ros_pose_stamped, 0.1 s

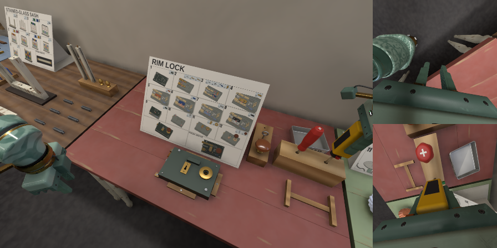R 440 -451 178, 1 1 -100, 90 -44 0, 42. L 363 333 96, 1 0 -100, 97 24 1, 28. Base. Head 0 48. Camera 163 0 566, 67 0 -74, 0 -100 0
right_pose: {position: {x: 0.4404, y: -0.4507, z: 0.1777}, orientation: {x: -0.849, y: -0.529, z: -0.006, w: 0.002}}
right_gripper: {position: 0.0419}
left_pose: {position: {x: 0.3629, y: 0.3331, z: 0.0955}, orientation: {x: 0.615, y: 0.789, z: 0.002, w: 0.002}}
left_gripper: {position: 0.0280}
base: {forward: 0.0000, left: 0.0000, turn_left: 0.000}
head: {pan: 0.000, tilt: 0.838}

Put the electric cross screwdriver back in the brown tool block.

right_pose: {position: {x: 0.4408, y: -0.4507, z: 0.1632}, orientation: {x: -0.849, y: -0.529, z: -0.007, w: 0.001}}
right_gripper: {position: 0.0317}
left_pose: {position: {x: 0.3629, y: 0.3334, z: 0.0954}, orientation: {x: 0.615, y: 0.789, z: 0.002, w: 0.002}}
